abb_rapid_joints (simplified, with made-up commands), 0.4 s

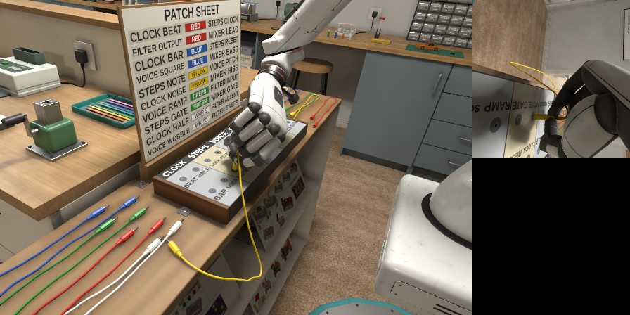R joints 17 23 117 -102 -93 5, 512 75 69, 45 54 -71, -77 64 0, 0, tips 24 55 154, 26 76 155, 9 64 89, -14 61 80, -31 60 72. Torso joints 459. Base. Camera 234 579 421, 40 -76 -51, -87 -50 6
MoveAbsJ [17.2,23.2,116.9,-101.8,-92.6,5.3], v10, fine, tool0;
g_MoveTo 0.0;
Set_thumb [23.9,54.9,153.8];
Set_index [26.4,76.4,155.3];
Set_middle [9.5,63.9,88.5];
Set_ring [-14.4,60.9,79.8];
Set_little [-31.4,59.7,72.3];
Set_torso [459.5];
Set_base [0.0,0.0,0.0];

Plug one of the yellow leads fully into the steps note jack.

MoveAbsJ [17.2,24.5,116.8,-102.0,-91.5,3.9], v20, fine, tool0;
g_MoveTo 0.3;
Set_thumb [27.0,71.7,145.1];
Set_index [30.0,60.1,146.4];
Set_middle [9.4,64.0,88.5];
Set_ring [-14.5,61.5,79.4];
Set_little [-30.5,59.0,72.4];
Set_torso [458.5];
